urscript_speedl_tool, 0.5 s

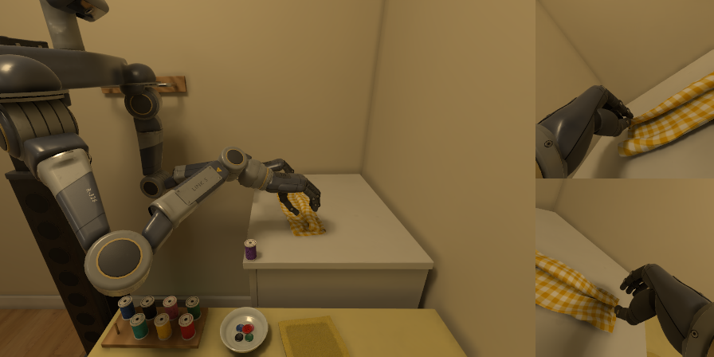R 92 343 612, 41 91 5, 90 -41 10, 32, tips 15 23 124, 21 71 126, 4 71 125, -13 71 122, -28 73 109. L 83 378 862, 71 70 8, -70 71 -8, 0, tips 14 -43 124, 23 -51 126, 2 -46 126, -13 -47 122, -28 -49 109. Camera 516, -1 39 92, 100 2 0

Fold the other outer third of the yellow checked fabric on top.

speedl(in_tool([0.088, 0.036, 0.020, 0.66, -0.01, 0.00]), a=5) # right
rq_move(97) # right
set_thumb([0.000, -0.014, 0.000]) # right
set_index([0.000, 0.014, 0.000]) # right
set_middle([0.000, 0.015, 0.000]) # right
set_ring([0.000, 0.015, 0.000]) # right
set_little([-0.001, 0.015, 0.000]) # right
speedl(in_tool([0.000, 0.000, 0.001, 0.00, 0.00, 0.00]), a=5) # left
rq_move(255) # left
set_thumb([0.000, 0.000, 0.000]) # left
set_index([0.000, 0.000, 0.000]) # left
set_middle([0.000, 0.000, 0.000]) # left
set_ring([0.000, 0.000, 0.000]) # left
set_little([0.000, 0.000, 0.000]) # left
